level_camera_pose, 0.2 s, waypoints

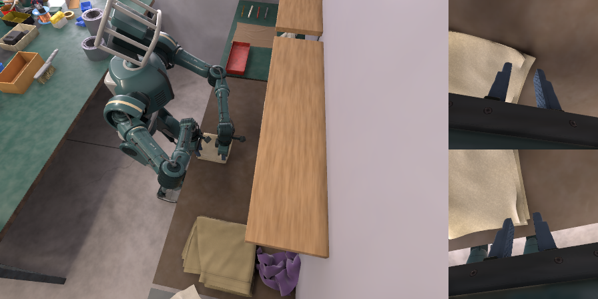R -129 1088 662, 16 98 -6, -18 -3 -98, 30. L 2 1088 642, -1 100 -3, -18 -3 -98, 34. Base. Camera 1929, 0 85 53, 100 0 0
R468772416516598494482497402030 L500772410499600497482497402034 B500500500

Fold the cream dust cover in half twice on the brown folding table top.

R468772416516598494482498402030
